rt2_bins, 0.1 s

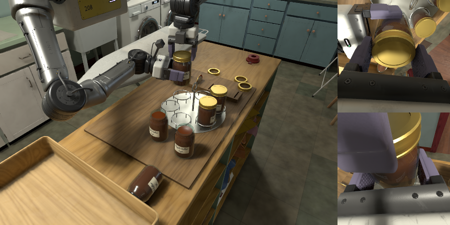R 440 29 231, 89 42 -15, 43 -90 0, 71. L 440 30 299, 0 0 -100, 96 28 0, 69. Base. Camera 837 -653 658, -43 65 -62, 83 56 0

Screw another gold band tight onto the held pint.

0 128 128 129 128 128 127 95 128 129 128 128 128 129 40 128 128 128
